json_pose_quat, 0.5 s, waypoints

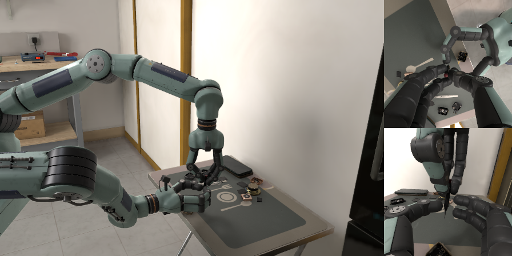R 763 138 77, 89 46 0, 46 -89 0, 21, tips 0 -22 159, 15 21 160, -15 21 160. L 762 147 121, 0 0 -100, -100 -8 0, 0, tips 0 10 175, 15 -11 178, -15 0 175. Camera 708 -881 668, 1 94 -34, 100 0 2
{"right": {"position": [0.763, 0.138, 0.077], "rotation": [0.168, -0.686, -0.169, -0.687], "gripper": 0.021, "thumb": [0.000, -0.022, 0.159], "index": [0.015, 0.021, 0.160], "middle": [-0.015, 0.021, 0.160]}, "left": {"position": [0.762, 0.147, 0.121], "rotation": [0.001, 0.735, -0.678, -0.002], "gripper": 0.000, "thumb": [0.000, 0.010, 0.175], "index": [0.015, -0.011, 0.178], "middle": [-0.015, 0.000, 0.175]}}

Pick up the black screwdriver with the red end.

{"right": {"position": [0.748, 0.131, 0.078], "rotation": [0.165, -0.687, -0.166, -0.688]}, "left": {"thumb": [0.000, -0.011, 0.164], "index": [0.015, 0.012, 0.167], "middle": [-0.015, 0.012, 0.169]}}
